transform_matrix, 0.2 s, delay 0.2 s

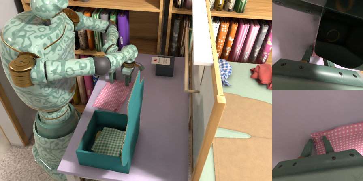R 443 158 14, -3 -5 -100, -12 -99 6, 35. L 346 169 14, 4 -6 -100, -12 -99 6, 35. Base. Camera 669 -945 944, -12 74 -66, 99 16 0
right matrix: 0.992 -0.122 -0.034 0.443 -0.123 -0.991 -0.051 0.158 -0.028 0.055 -0.998 0.014; gripper: 0.035
left matrix: 0.992 -0.122 0.036 0.346 -0.119 -0.991 -0.062 0.169 0.043 0.057 -0.997 0.014; gripper: 0.035
base: 0.000 0.000 0.000

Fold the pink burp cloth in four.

right matrix: 0.991 -0.127 -0.034 0.443 -0.128 -0.990 -0.052 0.155 -0.027 0.056 -0.998 0.010; gripper: 0.025
left matrix: 0.992 -0.119 0.038 0.346 -0.117 -0.991 -0.060 0.167 0.045 0.055 -0.997 0.011; gripper: 0.025
